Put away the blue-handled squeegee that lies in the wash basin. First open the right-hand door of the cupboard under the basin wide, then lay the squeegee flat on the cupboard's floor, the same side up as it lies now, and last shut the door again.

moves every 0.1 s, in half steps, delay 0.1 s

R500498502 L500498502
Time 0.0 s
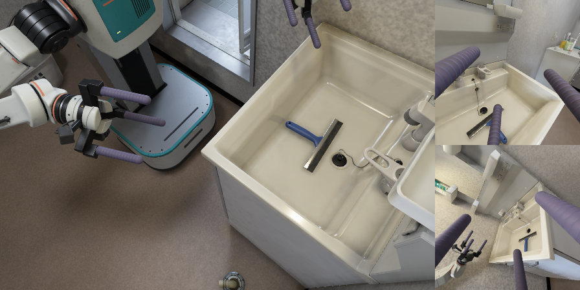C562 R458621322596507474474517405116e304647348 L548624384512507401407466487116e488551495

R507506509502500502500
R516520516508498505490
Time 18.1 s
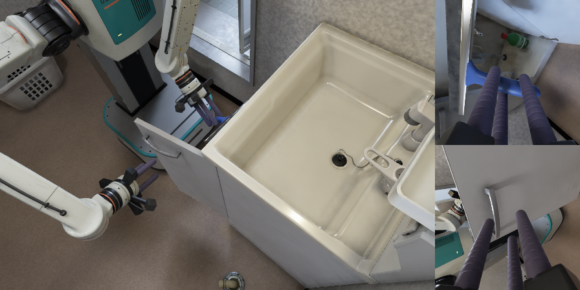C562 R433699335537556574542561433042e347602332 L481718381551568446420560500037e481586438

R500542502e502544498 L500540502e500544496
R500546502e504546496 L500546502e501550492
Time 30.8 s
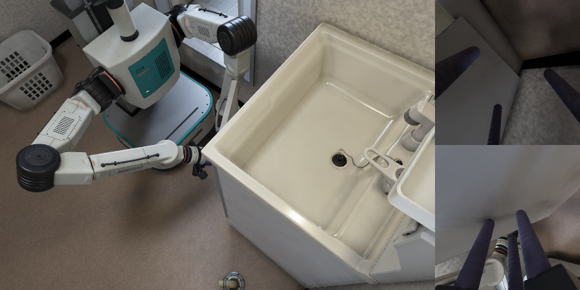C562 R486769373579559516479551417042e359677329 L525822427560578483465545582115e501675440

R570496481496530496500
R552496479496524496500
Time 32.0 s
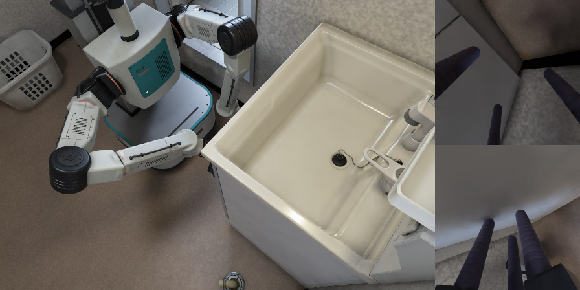C562 R504768368582557494460549423042e380680328 L526822427560578483465545582115e501675440

R476508534
R467512547500500500540
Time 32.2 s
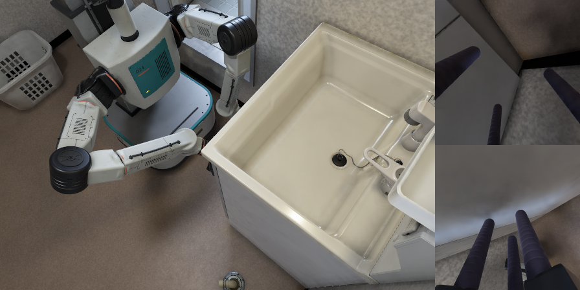C562 R502769370582557494460549423042e380681328 L526822427560578483465545582115e501675440

R464514553500500500540e512510499
R464514553500500500540
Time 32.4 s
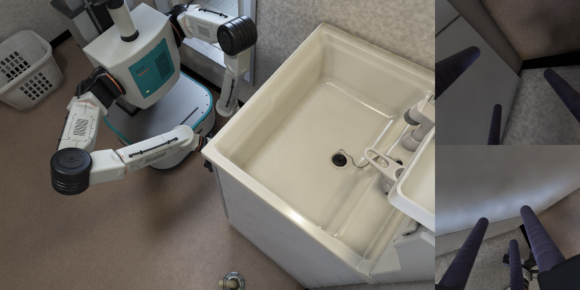C562 R499771375582557494460549423075e380682328 L526822427560578483465545582115e501675440

R471512543500500500527
R481508528
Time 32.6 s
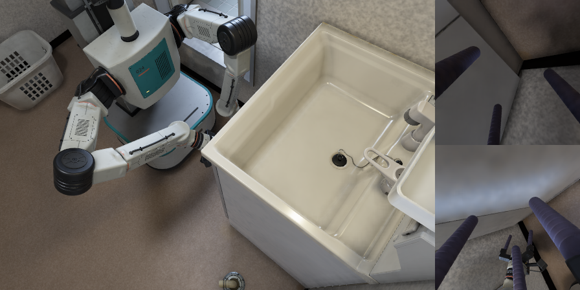C562 R495772380582558494460549423106e382683328 L526822427560578483465545582115e501675440

R488504515
hold
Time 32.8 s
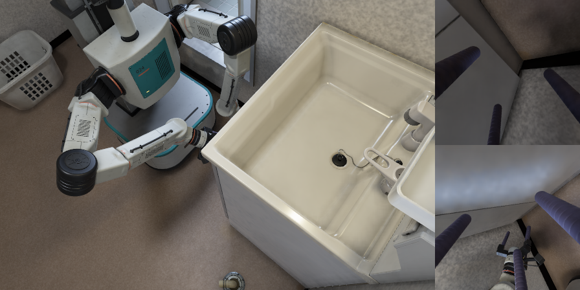C562 R492773384582557494460549423116e383684328 L526822427560578483465545582115e501675440

R500498502
hold
